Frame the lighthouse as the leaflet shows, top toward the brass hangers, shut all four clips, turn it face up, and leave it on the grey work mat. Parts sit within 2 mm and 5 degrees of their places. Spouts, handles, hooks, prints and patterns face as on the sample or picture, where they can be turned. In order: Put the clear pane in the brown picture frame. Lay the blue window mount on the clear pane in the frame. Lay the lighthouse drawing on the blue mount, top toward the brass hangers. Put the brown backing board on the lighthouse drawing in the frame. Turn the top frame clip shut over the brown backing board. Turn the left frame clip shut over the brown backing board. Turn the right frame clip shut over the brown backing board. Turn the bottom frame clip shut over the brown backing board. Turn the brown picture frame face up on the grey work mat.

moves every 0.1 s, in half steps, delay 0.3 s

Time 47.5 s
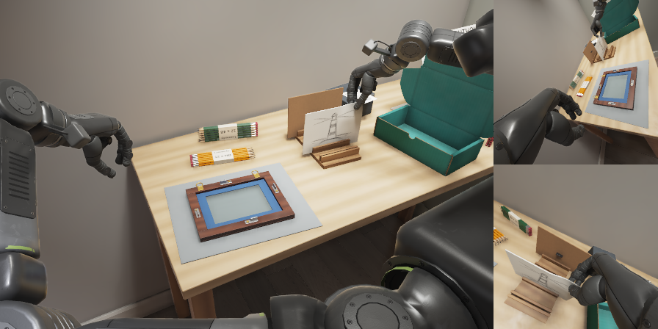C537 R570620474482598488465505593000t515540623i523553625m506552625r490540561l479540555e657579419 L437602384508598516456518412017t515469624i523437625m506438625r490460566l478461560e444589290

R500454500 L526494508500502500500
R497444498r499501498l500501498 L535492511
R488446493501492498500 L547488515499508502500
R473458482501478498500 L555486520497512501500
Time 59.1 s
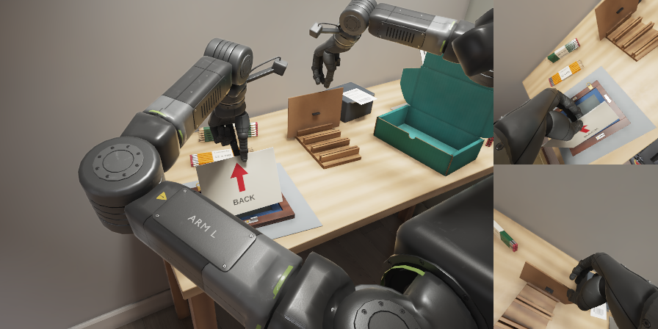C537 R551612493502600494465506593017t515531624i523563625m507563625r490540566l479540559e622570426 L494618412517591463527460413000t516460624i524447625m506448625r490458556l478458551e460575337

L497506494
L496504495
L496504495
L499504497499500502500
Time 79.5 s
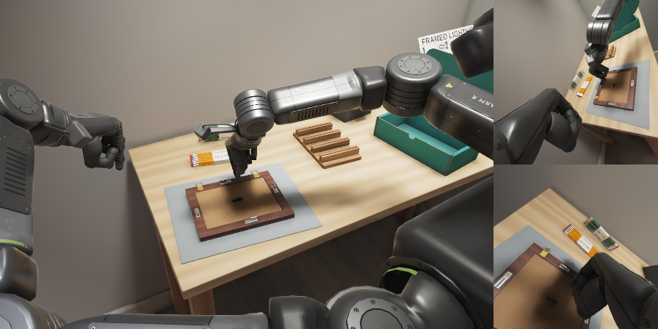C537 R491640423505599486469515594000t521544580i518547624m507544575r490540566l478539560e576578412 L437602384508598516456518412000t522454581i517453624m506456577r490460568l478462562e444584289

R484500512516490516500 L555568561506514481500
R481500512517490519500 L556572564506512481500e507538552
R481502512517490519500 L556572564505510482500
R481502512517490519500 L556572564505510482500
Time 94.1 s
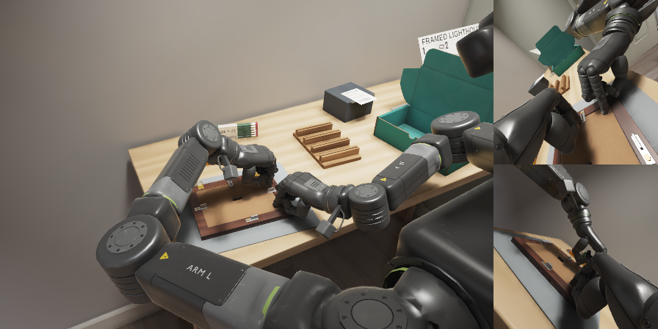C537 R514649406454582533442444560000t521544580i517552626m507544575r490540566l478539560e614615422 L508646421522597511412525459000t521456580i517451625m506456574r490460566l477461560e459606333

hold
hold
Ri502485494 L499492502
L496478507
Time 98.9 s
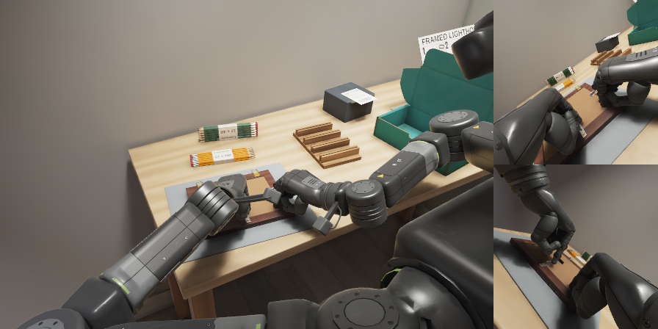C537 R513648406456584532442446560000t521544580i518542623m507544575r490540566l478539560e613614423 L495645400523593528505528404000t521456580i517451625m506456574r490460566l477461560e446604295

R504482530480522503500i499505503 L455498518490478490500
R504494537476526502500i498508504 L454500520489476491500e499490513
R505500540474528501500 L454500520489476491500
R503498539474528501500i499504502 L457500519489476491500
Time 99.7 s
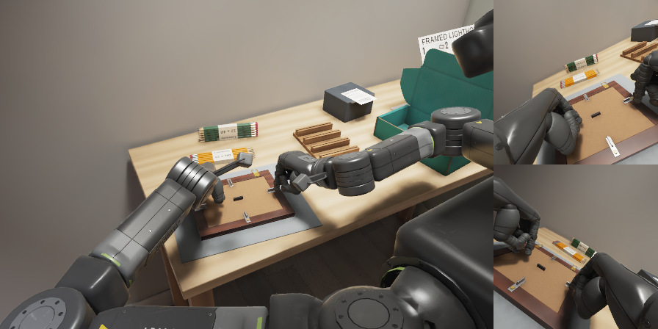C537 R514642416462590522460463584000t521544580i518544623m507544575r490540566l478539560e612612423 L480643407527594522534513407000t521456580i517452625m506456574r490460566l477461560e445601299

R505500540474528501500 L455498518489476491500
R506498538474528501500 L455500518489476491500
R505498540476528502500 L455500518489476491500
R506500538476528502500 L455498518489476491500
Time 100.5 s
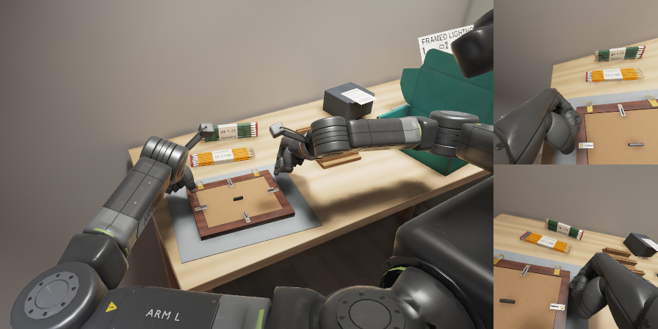C537 R515643431464593504497495600000t521544580i517546624m507544575r490540566l478539560e610613423 L462643414533593518562493422000t521456580i517452625m506456574r490460566l477461560e447599307

R504500518486514501500 L485498506495490497500
R503498511493508501500 L491500504498494499500
R502498505497504501500
L500498500
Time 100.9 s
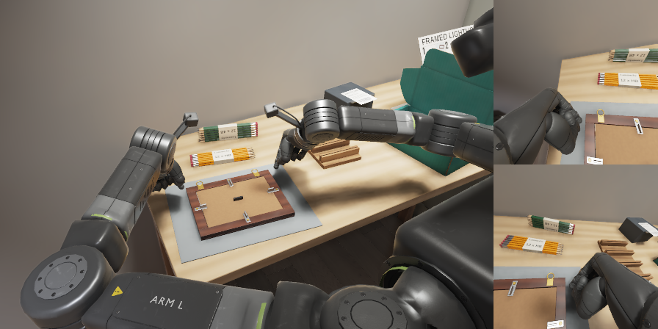C537 R516643437462592496512509599000t521544580i517546624m507544575r490540566l478539560e608612422 L455643417535592517570486430000t521456580i517452625m506456574r490460566l477461560e448598312

L501498498500500500500
R503498499500500500500
hold
hold
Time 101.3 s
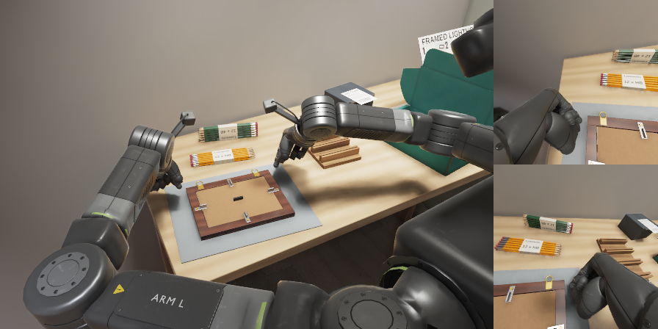C537 R515643438462592495515512598000t521544580i517546624m507544575r490540566l478539560e608612422 L454643417536592517571485431000t521456580i517452625m506456574r490460566l477461560e448598313

hold
hold
L504496500
R504498500
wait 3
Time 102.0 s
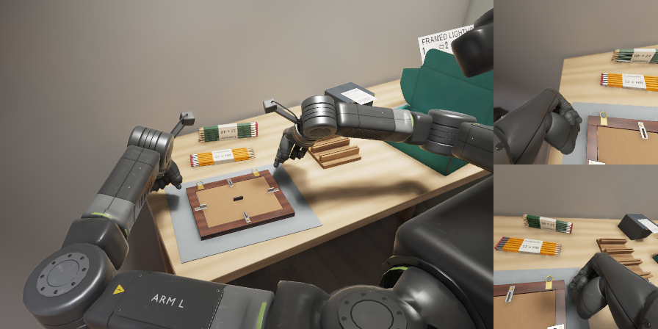C537 R515643438462592495515512598000t521544580i517546624m507544575r490540566l478539560e608612422 L454643417536592517571485431000t521456580i517452625m506456574r490460566l477461560e448598313

R501508498496504500500 L504508500498496499500
R499520497493508501500 L506520501497492498500
R499530497490512501500 L507532499493490496500
R498532499490512501500 L506534501494488494500
R495526497490510501500 L511526501
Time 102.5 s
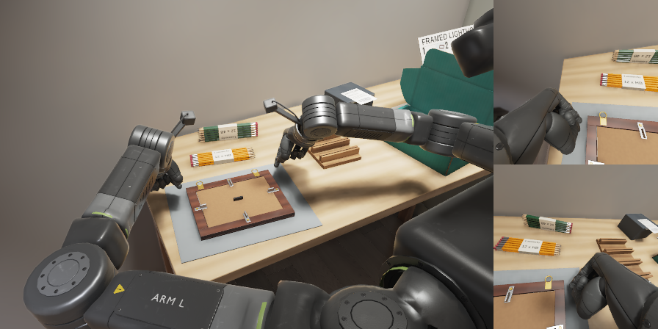C537 R516643438462592494515513598000t521544580i517546624m507544575r490540566l478539560e608612422 L454643418536592517571485432000t521456580i517452625m506456574r490460566l477461560e448598313

R491518495493506501500 L514514503498494499500
R487506495 L517502503
R489500496 L514498503
R493498496i500502501 L512500502i500501500
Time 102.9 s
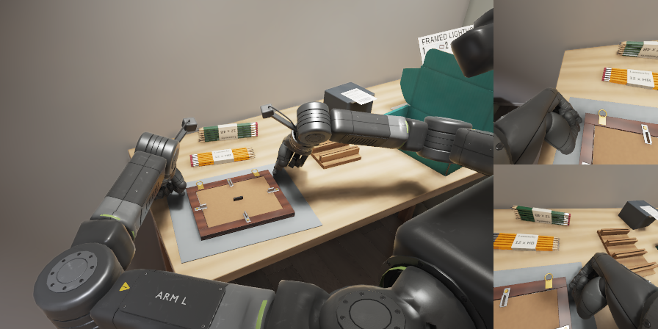C537 R515650438461592491522519596000t521544580i517546624m507544575r490540566l478539560e606616421 L455650418538591516575480438000t521456580i517452625m506456574r490460566l477461560e449600315

L510500503
hold
hold
R497490498 L510490503
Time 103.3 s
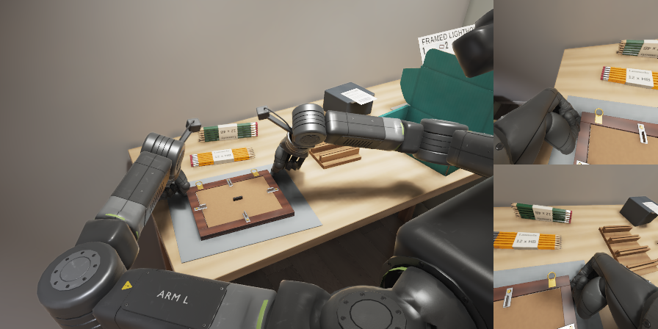C537 R513650437461591490524521595000t521544580i517548624m507544575r490540566l478539560e604616420 L457650418537592516577480439000t521456580i517450625m506456574r490460566l477461560e449601316

R498474496 L511474501i500502499
R498448499502500501500 L510446503
R498420499503500502500i500497499 L507418504504502500500
R497400501505498503500 L506398506506502501500i500501500
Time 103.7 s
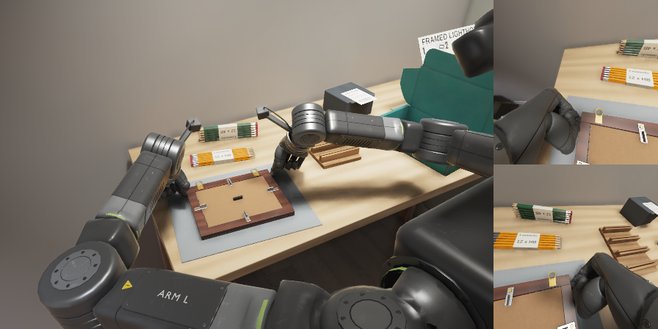C537 R513650437461592490524521595000t521544580i517551625m507544575r490540566l478539560e603616420 L457650418537592516577480439000t521456580i517451625m506456574r490460566l477461560e449601316

R496390502507498504500 L505390507506500501500
R495398504511498504500 L507396508510500503500
R497414505519498506500 L506412510519502506500i500502499
R497434505528498511500i501493498 L504434509529502510500i501504499
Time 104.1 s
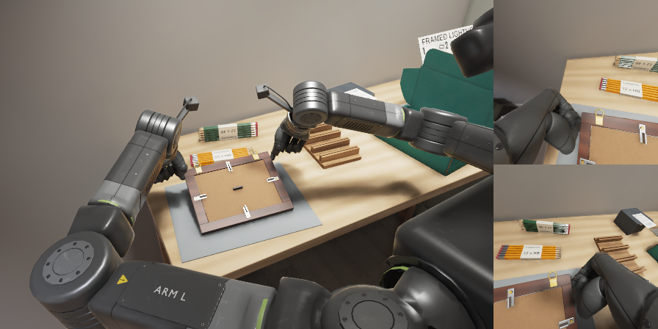C537 R513635438460591492524519595000t521544580i516552626m507544575r490540566l478539560e602611421 L457635419536591518577482438000t521456580i517452625m506456574r490460566l477461560e449596316

R495456504534500513500i501492497 L504456509535502511500
R495472504538500515500i501491497 L507472508537502512500
R495480504539498513500 L507480508539502513500
R497484505538498515500 L507484508540500511500i501505498
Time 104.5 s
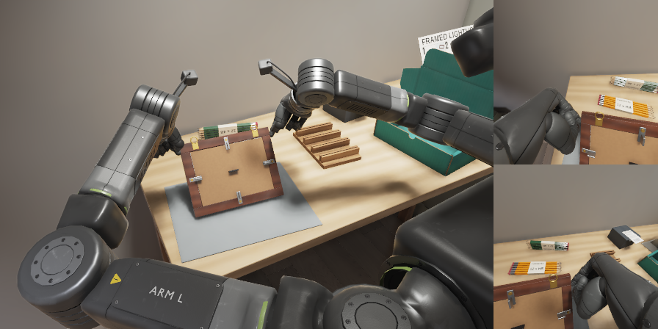C537 R512620440456590504523506597000t521544580i516552626m507544575r490540566l478539560e600604423 L456620421532590530577494437000t521456580i517452625m506456574r490460566l477461560e448592315

R497486505538498515500i501493498 L506486510541500512500i501506498
R495488504538500515500i501493497 L506488510539502513500
R495488504540500514500 L506486510539502513500
R495488504538498515500 L507488508537502512500i501507498
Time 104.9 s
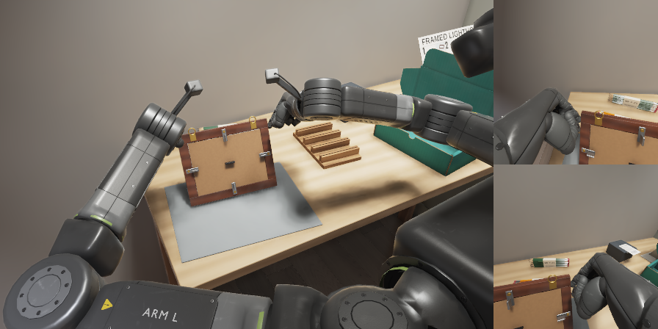C537 R511617443449582526524484596000t521544580i517549625m507544575r490540566l478539560e603604423 L455616423525582552577516438000t521456580i517450625m506456574r490460566l477461560e446596308

R496490502534498513500i501496499 L509488508535502511500
R496490502528498511500 L509490508529502510500
R496492500523498508500 L509490508524502507500
R498492499515498506500i500496499 L510492506518502505500
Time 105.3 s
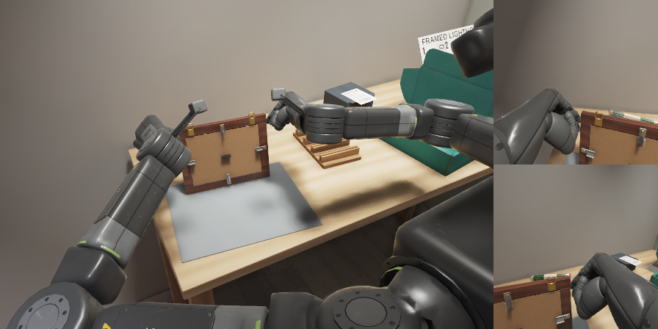C537 R510614445443569545526463589000t521544580i518545624m507544575r490540566l478539560e605606423 L454614426518569570575537444000t521456580i517451625m506456574r490460566l477461560e446602302

hold
R498496496503498502500
Ri500497499
Li500503499
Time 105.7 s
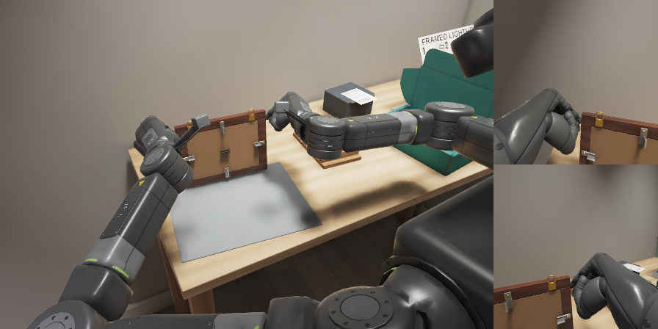C537 R510613446440560553528453584000t521544580i517547624m507544575r490540566l478539560e606608423 L453613427515560579573547450000t521456580i517453624m506456574r490460566l477461560e447609301

R497498494i500498499 L511498501i500502499
R498506492 L510506499500504500500
R499512486498500499500 L510512494498504499500
R502510471494500499500i500499500 L515510481495502497500
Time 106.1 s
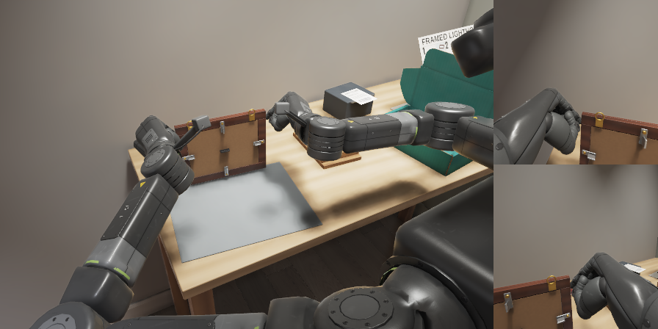C537 R510613446440559554528452583000t521544580i517547624m507544575r490540566l478539560e606608423 L454613427515559579573548451000t521456580i517453624m506456574r490460566l477461560e447609300

R509502457489498496500i500498499 L520502465490502497500i500502499
R514498443481498494500i500498499 L525500448481502494500
R519498435474498492500i500498499 L528500438473502491500
R521502427468498491500 L532504431467502488500
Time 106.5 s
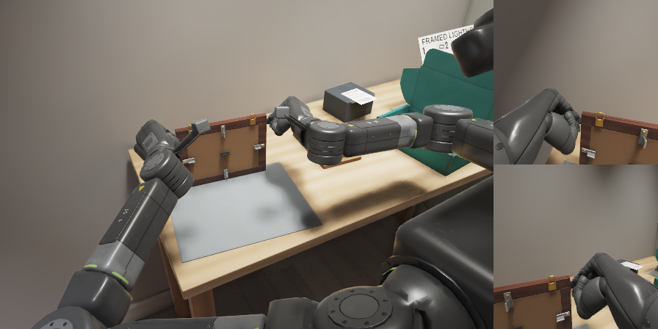C537 R511615443441561553528454584000t521544580i517547624m507544575r490540566l478539560e606610423 L454615425516561578573546449000t521456580i517454624m506456574r490460566l477461560e447609299

R524510422465498489500 L534510427465502489500
R525518420463498488500 L535518426463502488500
R523526423463498488500 L533524429463502488500
R521536431464498486500 L532534435464502486500
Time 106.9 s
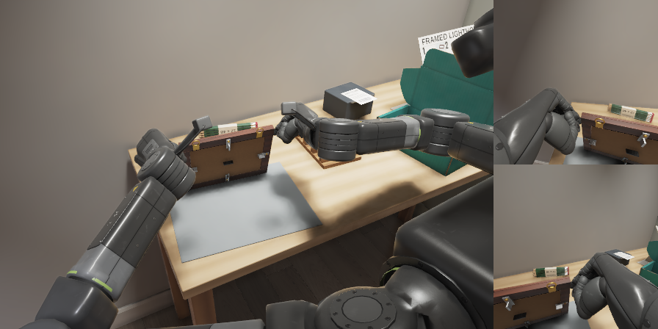C537 R515616431444572541525468591000t521544580i517546624m507544575r490540566l478539560e604611422 L458616412520572566575532442000t521456580i517454624m506456574r490460566l477461560e445603292

R519542437464500486500i499500500 L529542441463502488500
R517550445464500486500 L528552447463502488500i500501499
R515560449463500488500i500501500 L525560452463502488500i500500499
R514572455473498491500i500499499 L524570458472502489500
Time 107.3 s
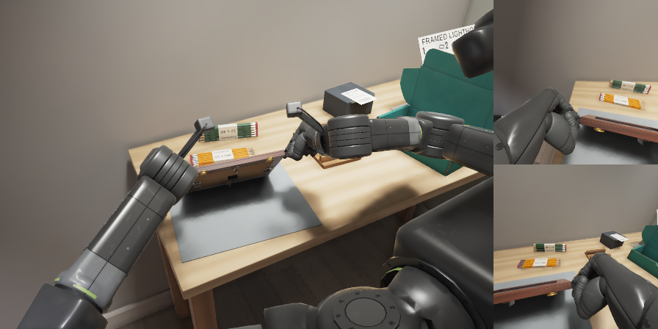C537 R519623417450584522523489597000t521544580i517547624m507544575r490540566l478539560e600612421 L463623398526584548577511437000t521456580i517454624m506456574r490460566l477461560e445599285

R514578460484498496500 L521576463483502493500i500499500
R512576467492498498500i500499500 L517576470
R506564478i500501500 L514566480i500498500
R502546488 L509546492i499498500
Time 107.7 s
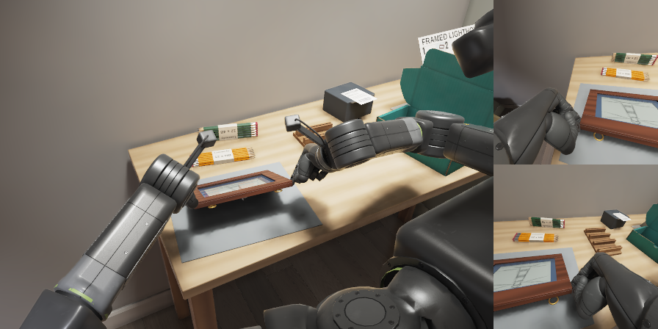C537 R523635407456590504523507597000t521544580i517548625m507544575r490540566l478539560e601612421 L466635388533590530577493437000t521456580i517454624m506456574r490460566l477461560e445599284

R501530494i500499499 L508530498i499497500
R501514498 L507514499i499496501
hold
Ri500501500 Li499496501
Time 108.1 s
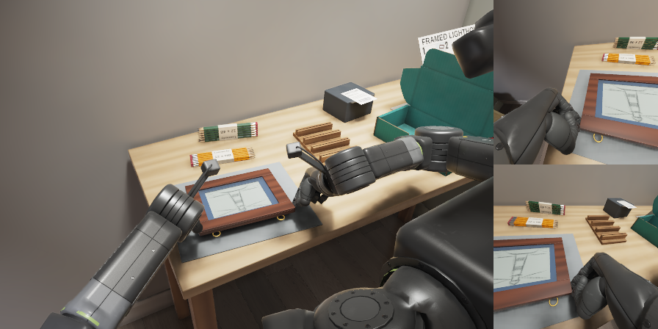C537 R524647404457590502523509597000t521544580i517548625m507544575r490540566l478539560e603620418 L467647385533590528577491437000t521456580i517453624m506456574r490460566l477461560e446602280

hold
R499498497i500502500
R505498498 L500498500i499496500
R515496502i499503501 L490496497
R524484507e518484513 L482484492
R530464508i499503501e518460522 L476464489i500498500
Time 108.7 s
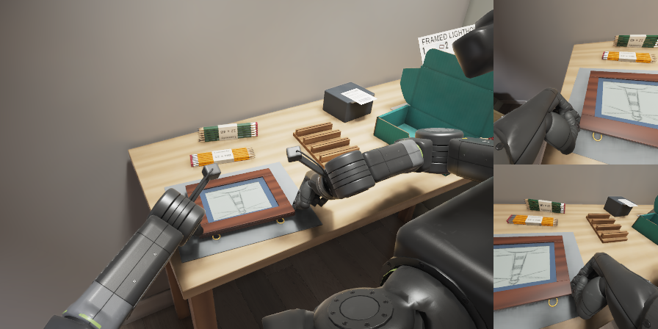C537 R524649403457590502523509597000t521544580i517547624m507544575r490540566l478539560e603621418 L467648385533590528577491436000t521456580i517450625m506456574r490460566l477461560e446602280

R532442509i500499500e516434528 L475440491i500501500
R532426509i500499500e517416530 L474424490i500501500
R534420510e521404528 L472418489
R532422509e523400524 L472422489
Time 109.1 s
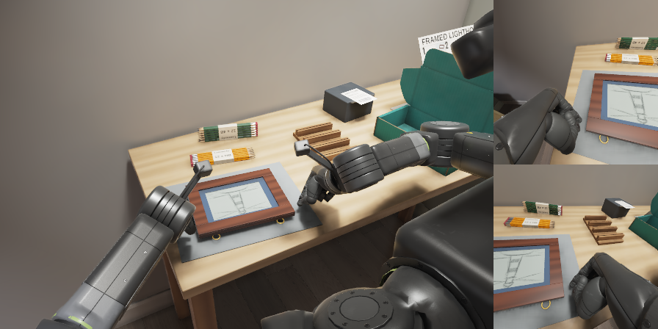C537 R528644405457590502523509597000t521544580i517549625m507544575r490540566l478539560e606618420 L464645383534590528577491436000t521456580i517451625m506456574r490460566l477461560e446601278

R527434509e523412516 L477432492
R519452506e517438510 L485450494
R512470502i500501500e511462504 L493468496
R507486499 L497486498
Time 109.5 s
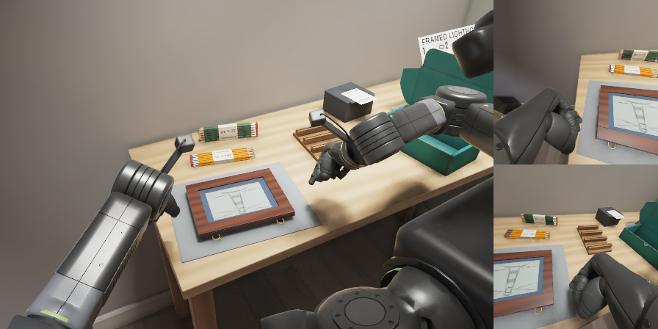C537 R534630406456590502523509597000t521544580i517547624m507544575r490540566l478539560e610600426 L458630381534590528577491436000t521456580i517452625m506456574r490460566l477461560e446596275

R504494500
Ri500502501
Ri500502501
hold
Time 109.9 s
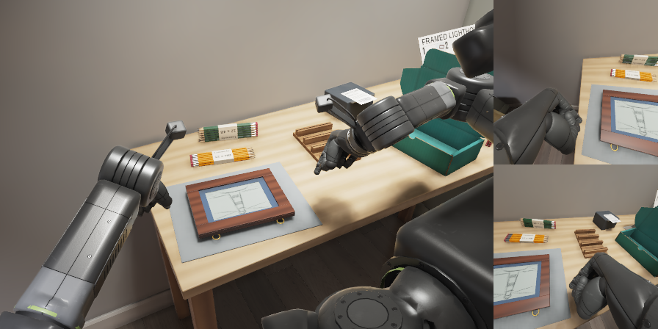C537 R535625407457590502523509597000t521544580i518546624m507544575r490540566l478539560e613591427 L456625381534590528577491436000t521456580i517452625m506456574r490460566l477461560e446594274

hold
hold
hold
hold
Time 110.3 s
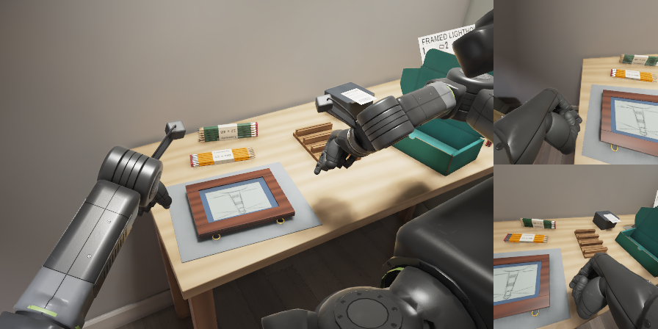C537 R536625407457590502523509597000t521544580i518547624m507544575r490540566l478539560e613591427 L456625381534590528576491436000t521456580i517452625m506456574r490460566l477461560e446594274

hold
hold
hold
hold
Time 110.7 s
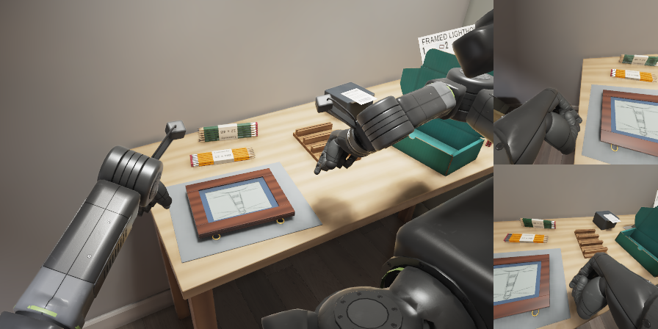C537 R535625407457590502523509597000t521544580i518547624m507544575r490540566l478539560e613591427 L456625381534590528576491436000t521456580i517452625m506456574r490460566l477461560e446594274

hold
hold
hold
hold
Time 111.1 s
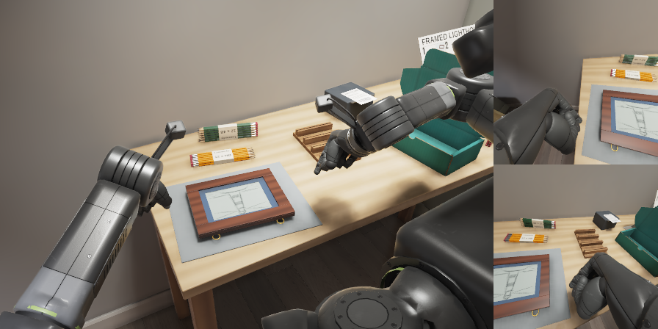C537 R535625407457590502523509597000t521544580i518547624m507544575r490540566l478539560e613591427 L456625381534590528576491436000t521456580i517452625m506456574r490460566l477461560e446594274

done
